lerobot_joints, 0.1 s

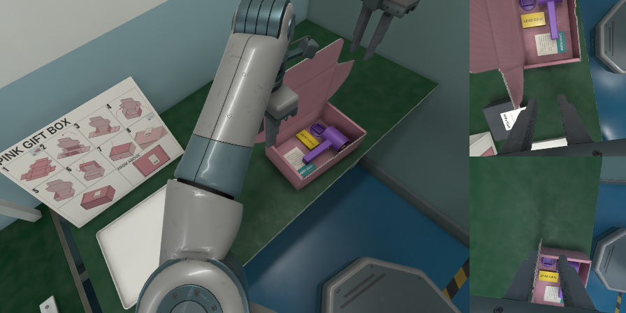R joints 105 20 -87 55 -83 105 -57, 753 -190 1015, -1 0 -100, -100 -6 1, 35. L joints 105 27 -86 77 101 -103 -35, 685 170 997, -1 -1 -100, -100 -6 1, 35. Torso joints 559. Base. Camera 440 338 1441, 46 -16 -87, -51 -85 -12
{"right_j1.pos": 105.4, "right_j2.pos": 20.2, "right_j3.pos": -87.0, "right_j4.pos": 55.1, "right_j5.pos": -82.5, "right_j6.pos": 105.1, "right_j7.pos": -57.1, "right_grip.pos": 27, "left_j1.pos": 104.7, "left_j2.pos": 27.1, "left_j3.pos": -86.1, "left_j4.pos": 76.9, "left_j5.pos": 100.8, "left_j6.pos": -102.9, "left_j7.pos": -34.8, "left_grip.pos": 28, "t1.pos": 558.6, "forward.pos": 0.0, "left.pos": 0.0, "turn_left.pos": 0.0}

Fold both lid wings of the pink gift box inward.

{"right_j1.pos": 105.2, "right_j2.pos": 17.0, "right_j3.pos": -87.4, "right_j4.pos": 50.1, "right_j5.pos": -83.2, "right_j6.pos": 104.6, "right_j7.pos": -59.0, "right_grip.pos": 27, "left_j1.pos": 106.1, "left_j2.pos": 20.0, "left_j3.pos": -88.3, "left_j4.pos": 59.8, "left_j5.pos": 99.3, "left_j6.pos": -103.5, "left_j7.pos": -45.3, "left_grip.pos": 28, "t1.pos": 559.4, "forward.pos": 0.0, "left.pos": 0.1, "turn_left.pos": 0.0}
